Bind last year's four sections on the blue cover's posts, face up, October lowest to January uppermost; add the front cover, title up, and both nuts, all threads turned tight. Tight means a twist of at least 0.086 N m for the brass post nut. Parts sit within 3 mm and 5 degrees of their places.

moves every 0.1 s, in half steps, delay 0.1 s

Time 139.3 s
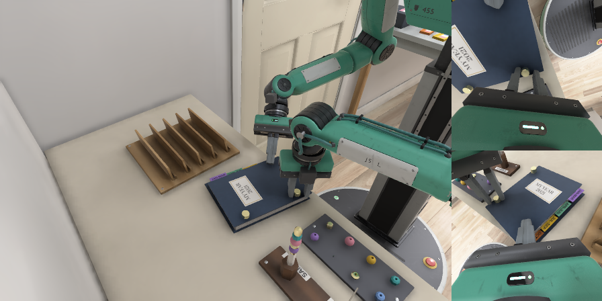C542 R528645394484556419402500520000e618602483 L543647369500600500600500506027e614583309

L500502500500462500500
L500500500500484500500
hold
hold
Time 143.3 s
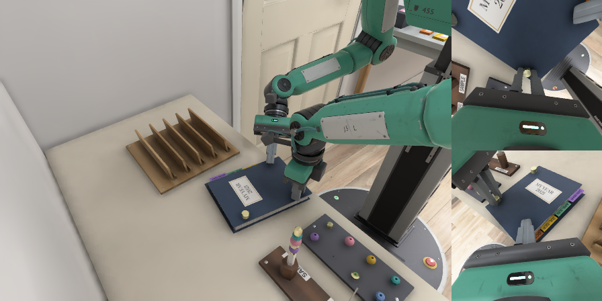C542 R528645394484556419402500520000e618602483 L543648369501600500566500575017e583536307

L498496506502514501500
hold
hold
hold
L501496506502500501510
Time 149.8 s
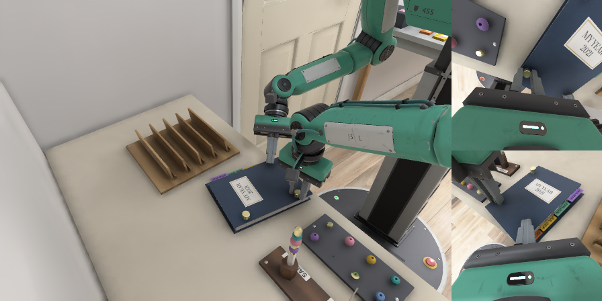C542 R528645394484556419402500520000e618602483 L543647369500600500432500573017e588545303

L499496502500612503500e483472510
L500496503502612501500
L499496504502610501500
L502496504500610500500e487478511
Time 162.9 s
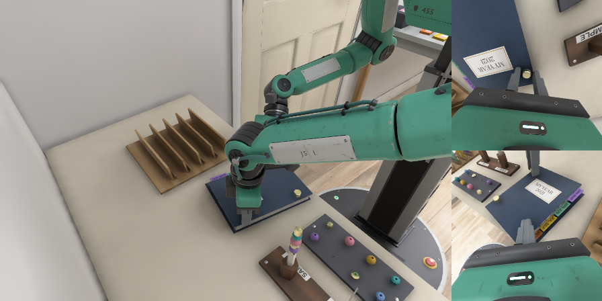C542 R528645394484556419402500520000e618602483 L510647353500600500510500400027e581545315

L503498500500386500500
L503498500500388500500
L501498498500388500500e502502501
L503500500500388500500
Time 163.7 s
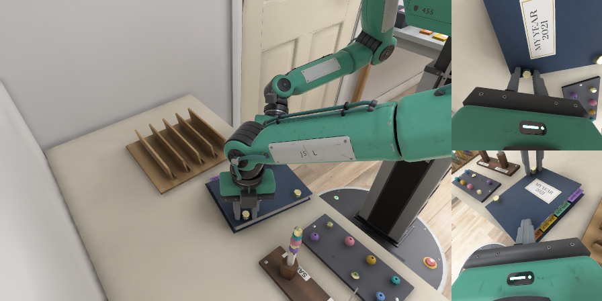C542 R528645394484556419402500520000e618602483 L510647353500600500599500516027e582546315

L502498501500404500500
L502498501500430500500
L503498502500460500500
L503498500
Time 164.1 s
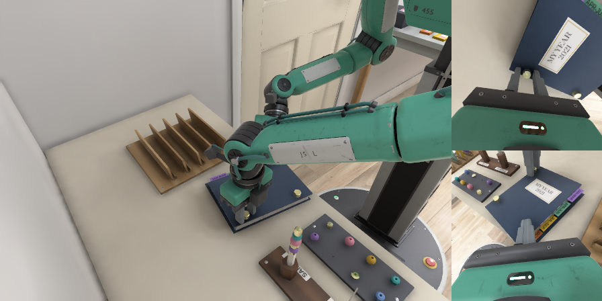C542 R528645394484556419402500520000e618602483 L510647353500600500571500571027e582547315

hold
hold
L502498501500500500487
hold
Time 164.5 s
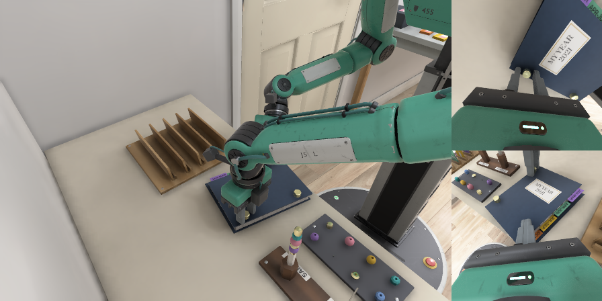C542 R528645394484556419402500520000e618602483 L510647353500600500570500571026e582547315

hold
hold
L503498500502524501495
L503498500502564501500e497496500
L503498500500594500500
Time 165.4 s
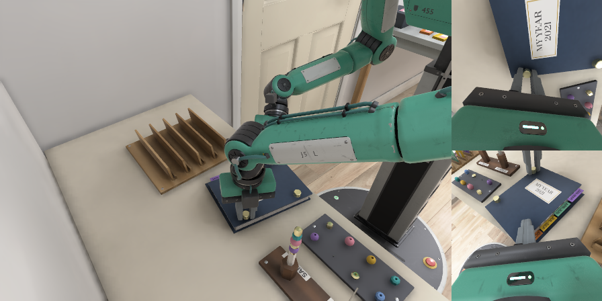C542 R528645394484556419402500520000e618602483 L510647353500600500600500502017e582546315

L503498500500608500500
L503498500500608500500
L503498500500608500500e499498502
L503498500502608501500
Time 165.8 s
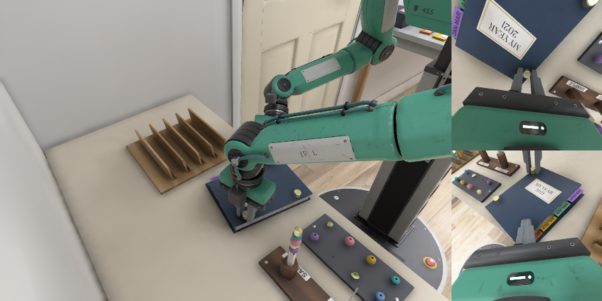C542 R528645394484556419402500520000e618602483 L510647353500600500566500425017e581546315

L503498500502608501500
L503498500500608500500e499498502
L503498500499608502500
L503498500499608502500
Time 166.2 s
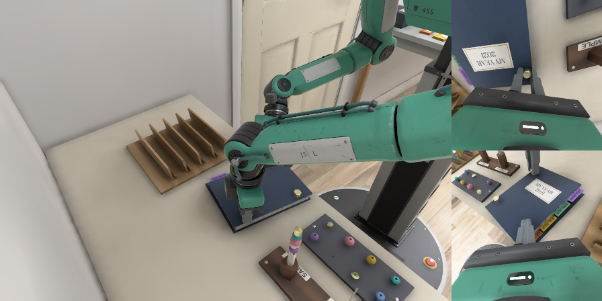C542 R528645394484556419402500520000e618602483 L510647353500600500494500400017e581545315

L503498500500608500500e498498503
L503498500500608500500
L503498500500608500500
L503498500500608500500e502500501
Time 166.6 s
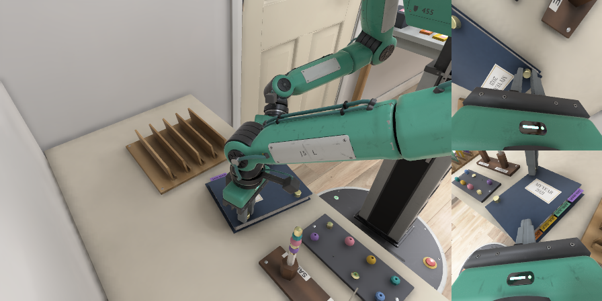C542 R528645394484556419402500520000e618602483 L510647353500600500433500426017e581545315

L503498500499608502500
L503498500499608502500e495496504
L503498500500608500500
L503498500500608500500
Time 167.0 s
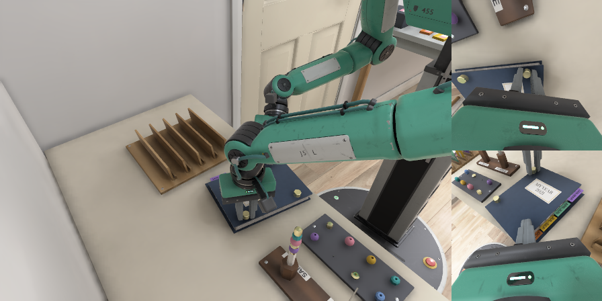C542 R528645394484556419402500520000e618602483 L510647353500600500400500504017e581545316

L503498500500608500500e503500500
L503498500502608501500
L503498500502608501500e496496502
L502498501499608502500
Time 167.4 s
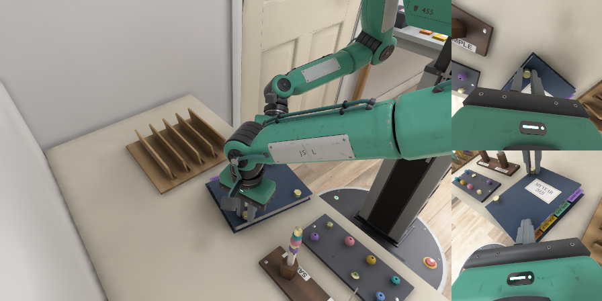C542 R528645394484556419402500520000e618602483 L510647353500600500425500566017e581545316

L502498501499608502500
L502498501502608501500e500500500
L502498501502608501500
L502498501500586500500
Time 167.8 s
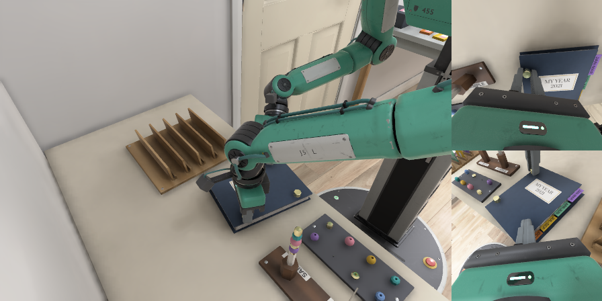C542 R528645394484556419402500520000e618602483 L510647353500600500492500600017e581545316

L502498501500544500500
hold
hold
L502498501502500501510
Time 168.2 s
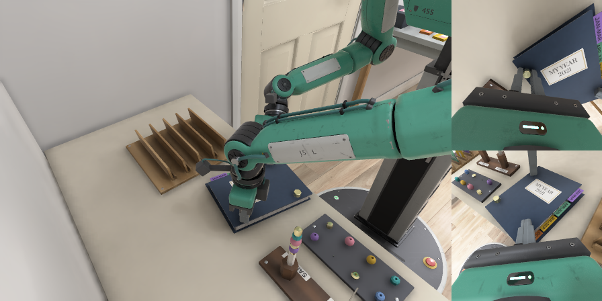C542 R528645394484556419402500520000e618602483 L510647353500600500530500595017e581545316

hold
hold
L501498498
L501498498500492500500
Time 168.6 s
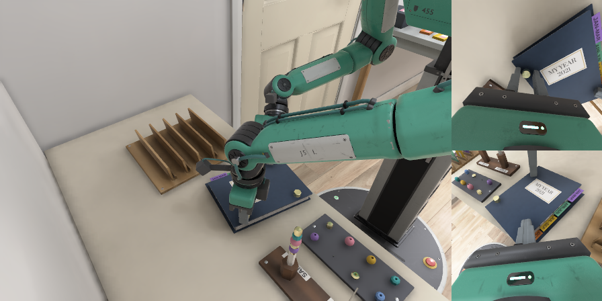C542 R528645394484556419402500520000e618602483 L510647354500600500531500595027e581545316

L501498498500454500500
L503498500500414500500e495498504
L503498500498392499500
L502498501500388500500
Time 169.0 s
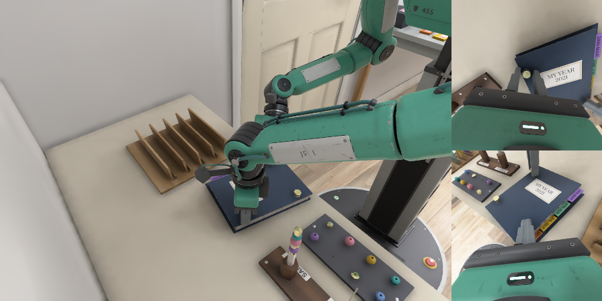C542 R528645394484556419402500520000e618602483 L510647353500600500490500600027e581544316

L503500500500388500500e500502500
L501498498500388500500
L500496500500386500500
L503498500501386498500e498502503
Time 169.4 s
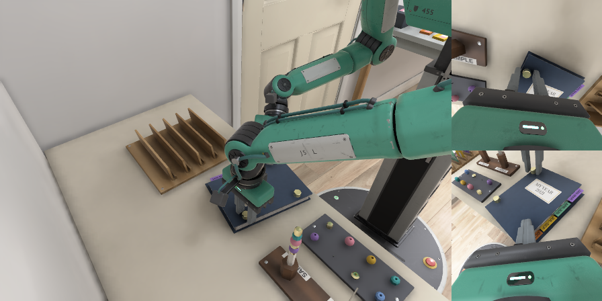C542 R528645394484556419402500520000e618602483 L510647353500600500428500569027e581545316

L503498500501388498500
L503498500500388500500
L503500500500388500500e499502502
L501498498500386500500
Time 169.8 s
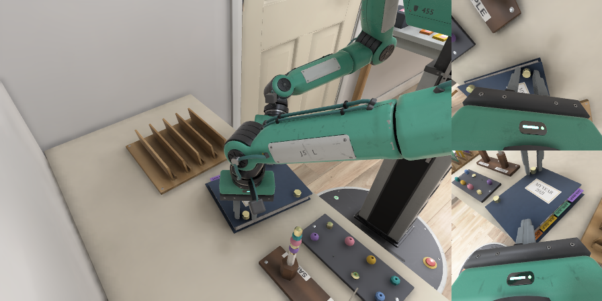C542 R528645394484556419402500520000e618602483 L510647353500600500401500485027e581545315

L500498500500386500500
L504500501501388498500e499502502
L503498500501388498500
L500496500500386500500
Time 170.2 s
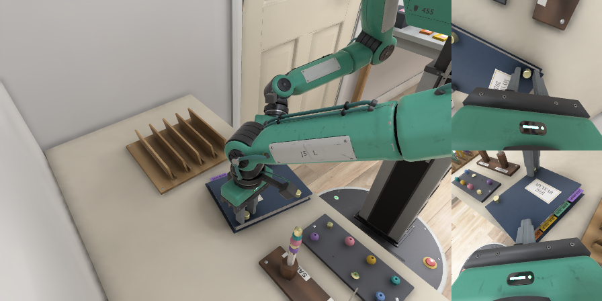C542 R528645394484556419402500520000e618602483 L510647353500600500435500424027e581545315

L502498501500388500500e499502502
L503498500500388500500
L503498500500386500500
L503500500501386498500e500502503
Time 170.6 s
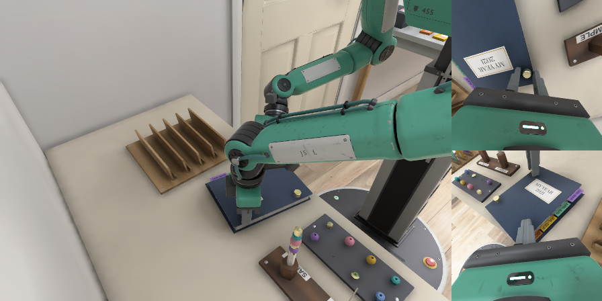C542 R528645394484556419402500520000e618602483 L510647353500600500510500400027e581545315

L503500500501388498500
L500498500500388500500
L502498501500386500500e500502500
L503498500500386500500
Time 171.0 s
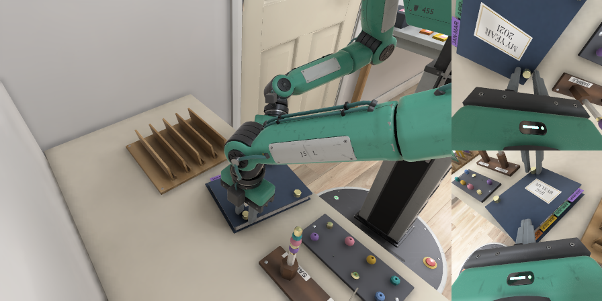C542 R528645394484556419402500520000e618602483 L510647353500600500579500438027e582546315

L503498500500388500500e500500500
L503498500500388500500
L502498501500388500500e500502503
L503500500500390500500
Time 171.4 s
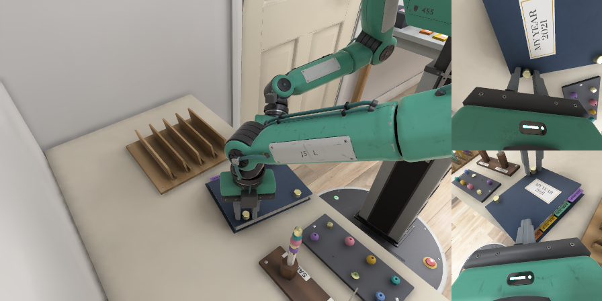C542 R528645394484556419402500520000e618602483 L510647353500600500597500525027e582546315

L501500498500416500500
L503500500500446500500e499502502
L502498501500474500500
hold
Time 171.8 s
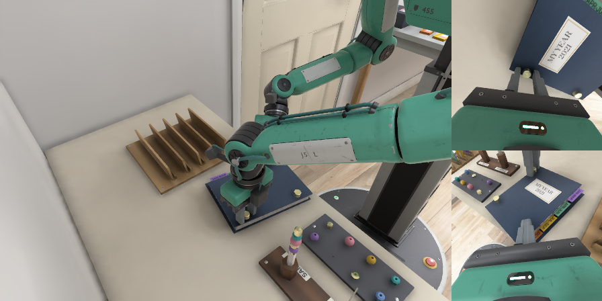C542 R528645394484556419402500520000e618602483 L510647353500600500573500569027e582547315

hold
L503498500502500501487
hold
hold
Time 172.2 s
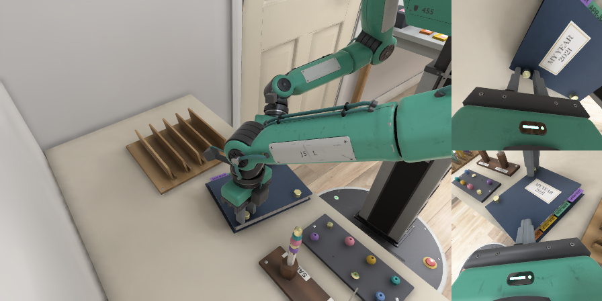C542 R528645394484556419402500520000e618602483 L510647353500600500570500572023e582546315

hold
L502498501500508500500
L502498501500544500495
L502498501500582500500e496498505
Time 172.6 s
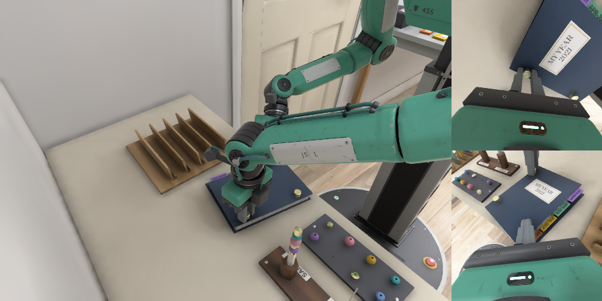C542 R528645394484556419402500520000e618602483 L510647353500600500573500568017e582546315

L502498501500604500500
L502498501499608502500
L502498501499608502500e499498502
L502498501500608500500
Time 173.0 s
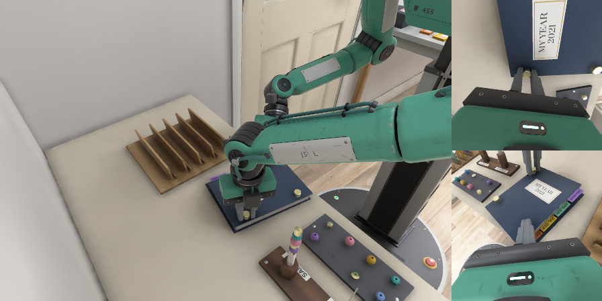C542 R528645394484556419402500520000e618602483 L510647353500600500599500512017e582546315

L502498501500608500500e498498503
L502498501500608500500
L502498501500608500500e499498502
L502498501502608501500
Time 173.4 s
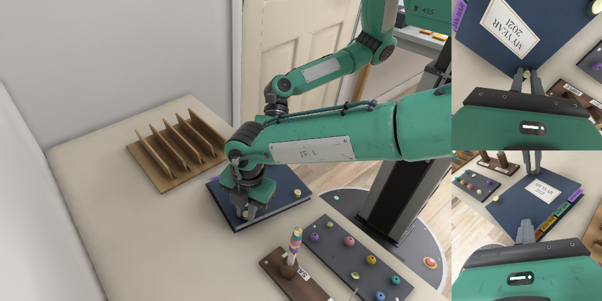C542 R528645394484556419402500520000e618602483 L510647353500600500579500439017e582546315

L502498501502608501500e499498502
L503498500500608500500
L503498500500608500500
L502498501500608500500e503500500
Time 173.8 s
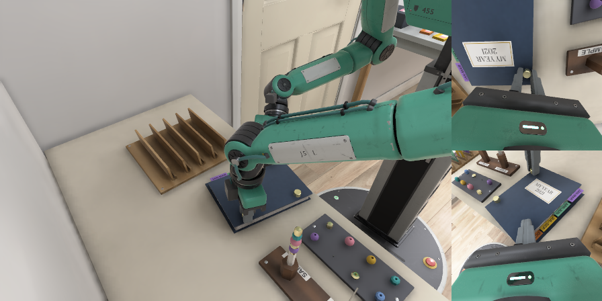C542 R528645394484556419402500520000e618601483 L510647353500600500504500400017e581546316

L502498501502608501500
L502498501502608501500e496496502
L503498500500608503500
L503498500499608502500
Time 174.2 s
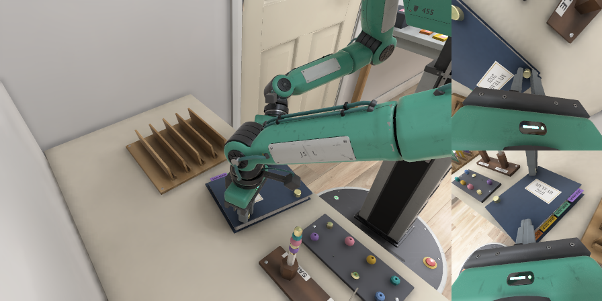C542 R528645394484556419402500520000e618602483 L510647353500600500433500426017e581545315

L503498500499608502500e499500502
L502498501500608500500
L502498501500608500500
L502498501500608500500e502498501
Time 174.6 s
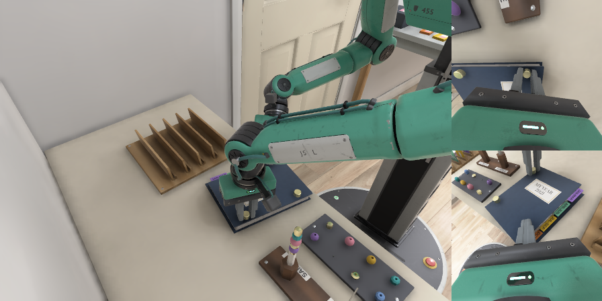C542 R528645394484556419402500520000e618602483 L510647353500600500400500494017e581545316

L503498500500608500500
L503498500499608502500e497496500
L503498500500608503500
L502498501502608501500
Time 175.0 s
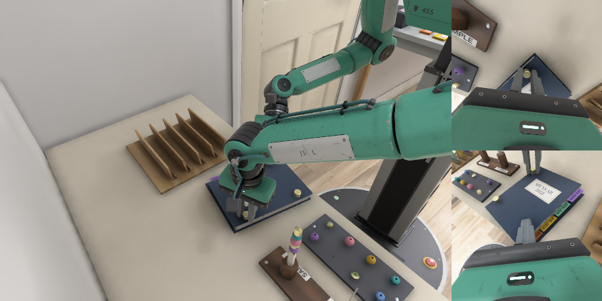C542 R528645394484556419402500520000e618602483 L510647353500600500418501558017e581545316

L502498501500608500500e498500503
L502498501500610500500
L500498500500610500500e500498503
L500498500502602501500
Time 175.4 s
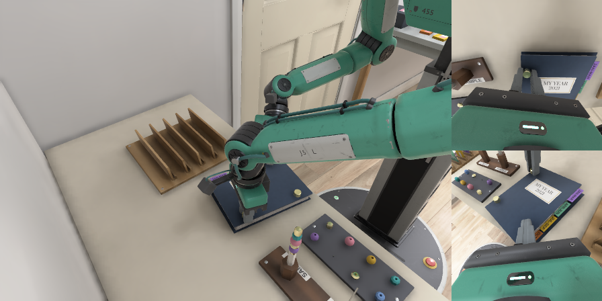C542 R528645394484556419402500520000e618602483 L510647353500600500492500600017e581545316

L502498501502564501500
L503498500500524500500
L503498500500504500500
hold
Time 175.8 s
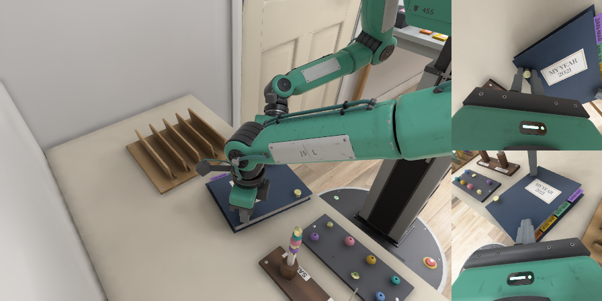C542 R528645394484556419402500520000e618602483 L510647353500600500530500595017e581545316

hold
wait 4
L503498500500500500510
hold
hold
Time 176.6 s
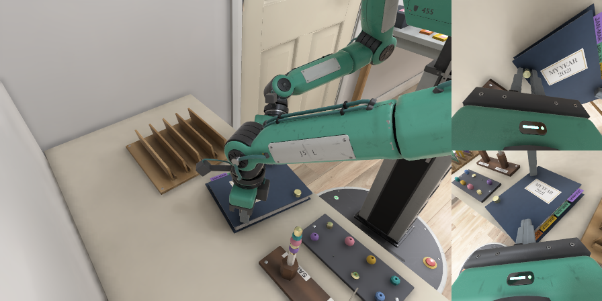C542 R528645394484556419402500520000e618602483 L510647353500600500530500595026e581545316

hold
L503498500500476500500e500496500
L502498501500434500500
L502498501500400500500e499498502
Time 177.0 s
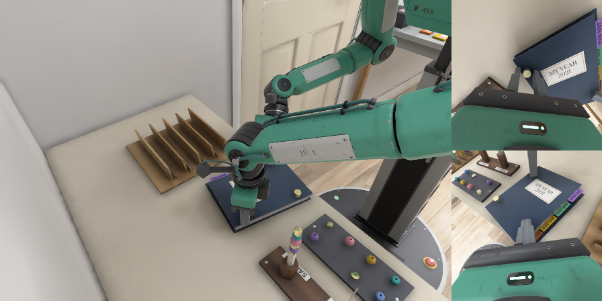C542 R528645394484556419402500520000e618602483 L510647353500600500510500600027e581545316

L503498500500388500500
L501498498500388500500
L503500500500388500500e499502502
L502498501500388500500
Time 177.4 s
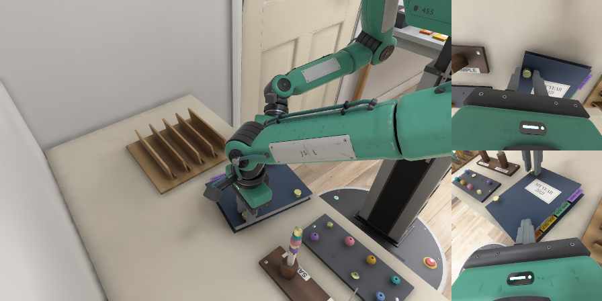C542 R528645394484556419402500520000e618602483 L511647353500600500435500576027e581545315

L500496500500386500500e498498503
L503500500500386500500
L503498500500386500500e499502502
L503500500501386498500
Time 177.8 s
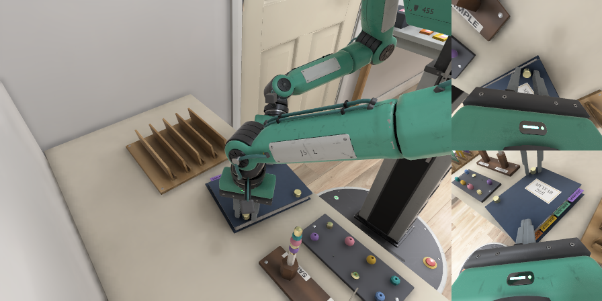C542 R528645394484556419402500520000e618601483 L510647353500600500401500515027e581545315

L500498500501388498500e502500501
L503498500500388500500
L502496501500386500500e496498502
L503498500500386500500
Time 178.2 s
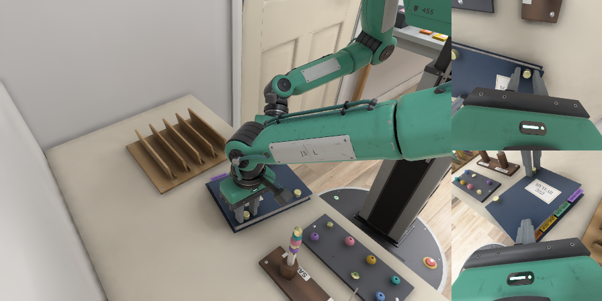C542 R528645394484556419402500520000e618602483 L510647353500600500421500439027e581545315

L500498500500388500500
L503500500501388498500e502504501
L503498500501388498500
L503498500500388500500
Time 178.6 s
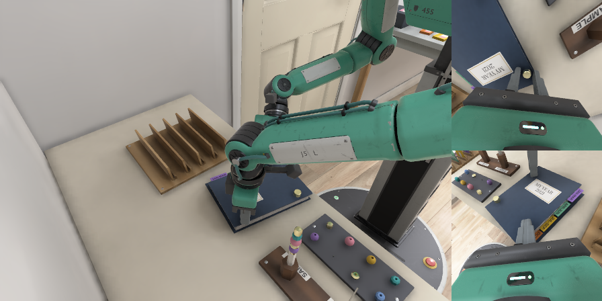C542 R528645394484556419402500520000e618602483 L510647353500600500490500401027e581545315

L502498501500388500500e499502502
L503500500500386500500
L500498500500386500500e499500502
L503498500500386500500
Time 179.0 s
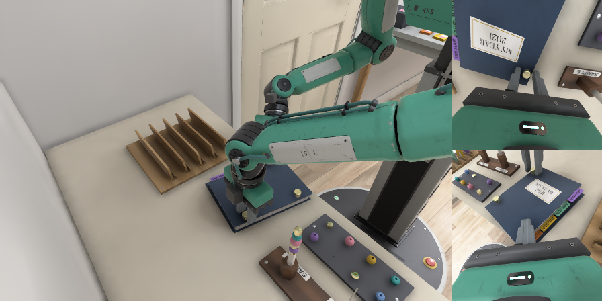C542 R528645394484556419402500520000e618602483 L510647353500600500565500424027e582546315

L503498500500388500500e499500502
L503500500501386498500
L500498500501386498500e500502503
L503498500500388500500
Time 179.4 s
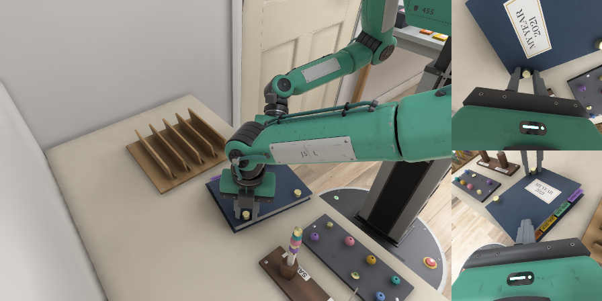C542 R528645394484556419402500520000e618602483 L510647353500600500600499506027e582546315

L503498500500388500500e500500500
L503500500500404500500
L502500501500432500500
L503500502500460500500
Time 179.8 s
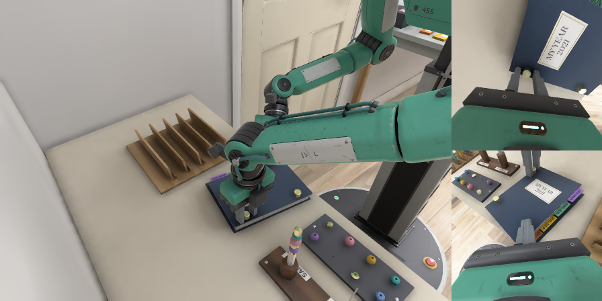C542 R528645394484556419402500520000e618602483 L510647353500600500575500566027e582546315

hold
hold
hold
L500498500500500500487
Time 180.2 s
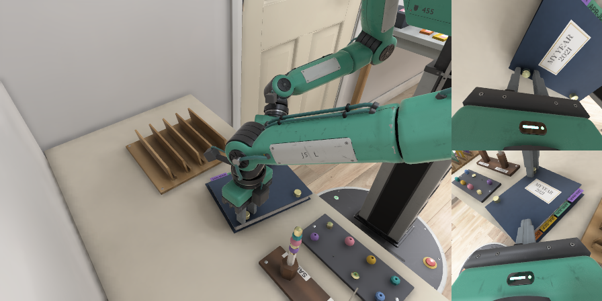C542 R528645394484556419402500520000e618602483 L511647354500600500570500572027e582547315

hold
hold
hold
L502498501499524502495
L502498501499564502500e497496500
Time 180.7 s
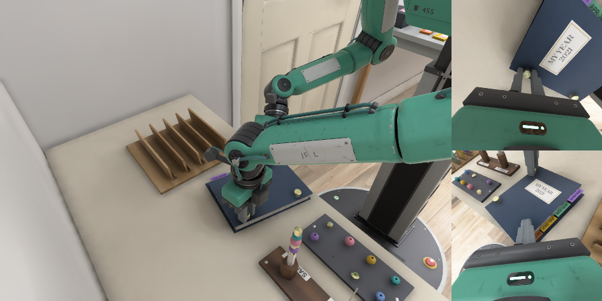C542 R528645394484556419402500520000e618602483 L510647353500600500570500572017e582547315

L502498501502596501500
L502498501502606501500e496498502
L502498501500608500500
L502498501500608500500
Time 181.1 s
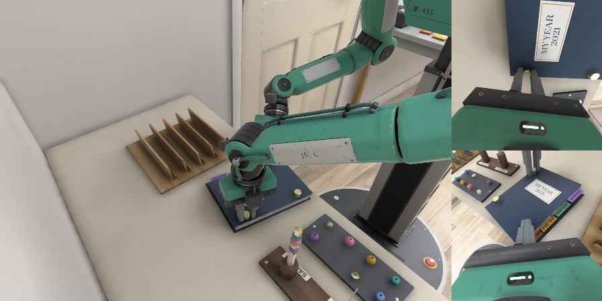C542 R528645394484556419402500520000e618602483 L510647353500600500598500522017e582546315

L503498502500608500500e503498500
L503498502500608500500
L504498501500610500500e500496500
L504498501502608501500
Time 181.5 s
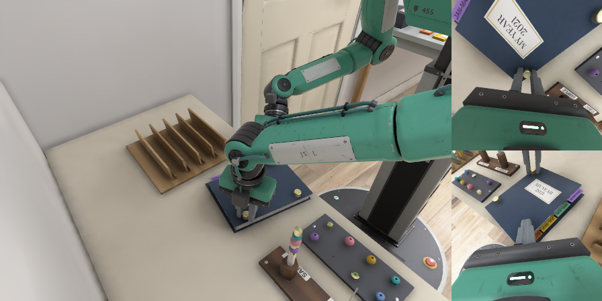C542 R528645394484556419402500520000e618602483 L510647353500600500585500447017e582546315

L504498501500608500500e499498502
L504498501500608500500
L504498501500608500500e499500502
L504498501500608500500
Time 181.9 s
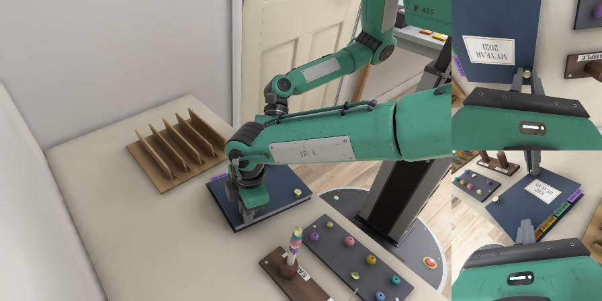C542 R528645394484556419402500520000e618602483 L510647353500600500514500401017e581545315

L503498500500608500500e499498502
L503498500500608500500
L503498500500608500500e499498502
L503498500500608500500
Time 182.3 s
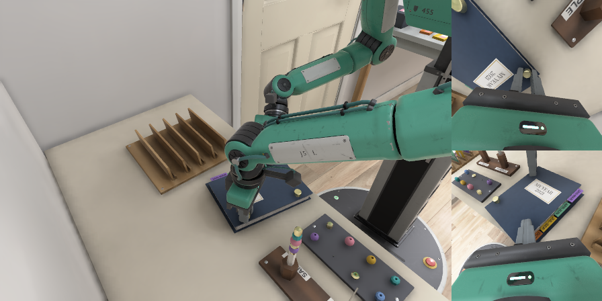C542 R528645394484556419402500520000e618602483 L510647354500600500449500414017e581545315

L503498500500608500500e498498503
L503498500500608500500
L503498500500608500500
L503498500500608503500e498498499
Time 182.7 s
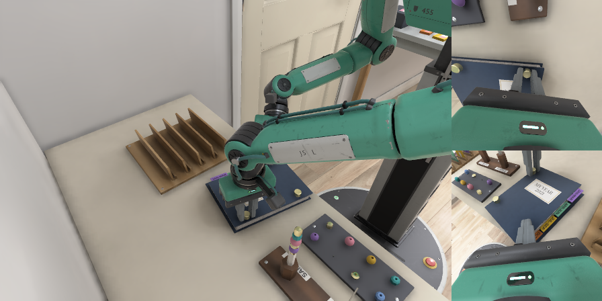C542 R528645394484556419402500520000e618602483 L510647354501600500403500475017e581545316

L503498500500608503500
L503498500500608500500
L503498500500608500500e499500502
L501498498500608500500
